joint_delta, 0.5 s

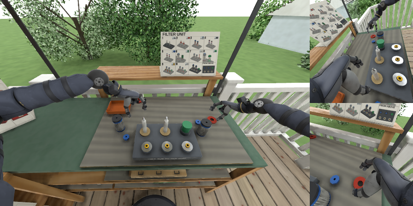R joints 79 69 -94 84 115 -35 3, 594 -355 923, -4 48 -88, 100 8 0, 68, tips 15 5 125, 24 88 126, 6 88 126, -10 41 65, -22 40 58. L joints 94 54 -91 110 103 -53 9, 488 112 1034, -21 -17 -96, -66 75 1, 68, tips 15 -5 124, 24 -89 126, 6 -88 125, -10 -41 66, -22 -40 59. Torso joints 693. Base. Head 3 42. Camera 134 4 1411, 74 4 -67, 5 -100 0

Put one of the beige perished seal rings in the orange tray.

R469494493471576547464499t500500500i500500500m500500500r500499500l501499501 L448289563350640449419499t500500500i500500500m500500500r500501500l501501501 T497 B500500500
